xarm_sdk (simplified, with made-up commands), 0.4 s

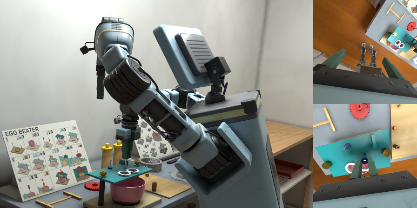R 449 -234 1017, 0 0 -100, -34 -94 0, 18. L 406 161 1332, 0 0 -100, 0 -100 0, 110. Base. Camera -104 1510 1544, 24 -96 -16, -96 -26 9
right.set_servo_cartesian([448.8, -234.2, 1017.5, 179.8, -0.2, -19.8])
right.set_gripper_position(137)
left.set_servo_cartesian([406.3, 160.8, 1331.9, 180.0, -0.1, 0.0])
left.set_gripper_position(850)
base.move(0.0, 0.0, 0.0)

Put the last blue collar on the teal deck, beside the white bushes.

right.set_servo_cartesian([448.9, -234.2, 1010.1, 179.8, -0.3, -19.8])
right.set_gripper_position(3)
base.move(0.0, 0.2, 0.0)
